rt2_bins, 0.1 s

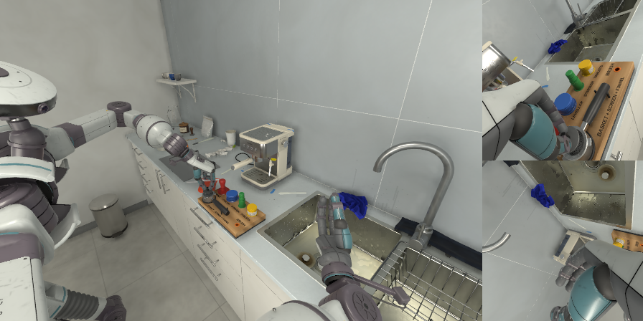R 682 -590 325, 52 48 70, 47 53 -71, 36, tips 21 30 153, 34 86 155, 9 86 155. L 630 5 112, 1 2 -100, -82 57 0, 0, tips 22 -46 153, 25 -73 154, 9 -55 79. Base. Camera 217 -811 696, 55 71 -45, 77 -63 -5

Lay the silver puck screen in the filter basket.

0 128 128 128 128 128 128 178 128 128 128 128 128 128 128 128 128 128 128 128 128 128 128 255 128 128 128 128 128 128 128 128 128 128 128 128
